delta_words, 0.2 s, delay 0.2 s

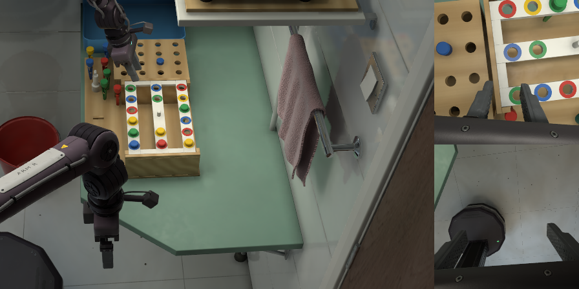R -108 1254 799, 0 100 0, 10 0 -99, 110. L -99 1433 1485, 34 94 -2, -8 1 -100, 37. Base. Camera 2317, 7 76 65, 100 -9 0

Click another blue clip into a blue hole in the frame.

R right 0 L left 77 away 48 ccw 4 B500500500
